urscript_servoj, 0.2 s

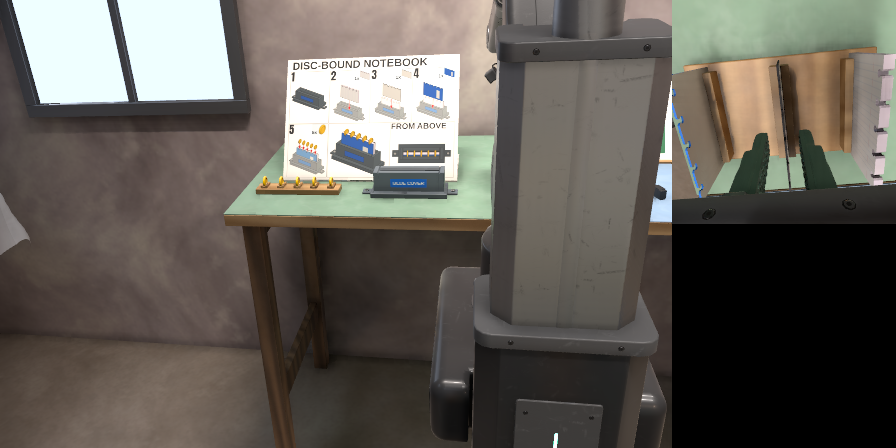R joints -3 49 73 0 59 93, 636 -39 109, 0 0 -100, 100 -1 0, 26. Torso joints 464. Base. Camera -708 87 551, 88 21 -42, 20 -98 -7
servoj([-0.0456, 0.8554, 1.2666, -0.0015, 1.0214, 1.6267])
rq_move(195)
set_torso([0.464])
set_base([0.000, 0.000, 0.0000])

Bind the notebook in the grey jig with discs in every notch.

servoj([-0.0440, 0.8798, 1.2806, -0.0027, 0.9819, 1.6263])
set_base([0.000, 0.000, -0.0003])
